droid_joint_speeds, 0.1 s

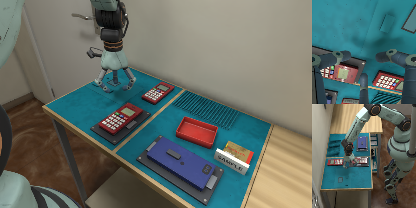R joints -26 40 100 -3 37 41, 450 231 66, -2 0 -100, 98 -22 -2, 52, tips 0 -36 139, 28 16 134, -28 16 133. Torso joints 310. Base. Camera 21 -230 471, 66 44 -61, 58 -82 4

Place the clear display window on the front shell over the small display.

[-0.06, 0.15, -0.31, 0.02, 0.12, 0.20, 0.74, 0.000, -0.024, 0.026, -0.011, -0.003, -0.011, 0.005, -0.004, -0.011, 0.000, 0.000, 0.000, 0.00]
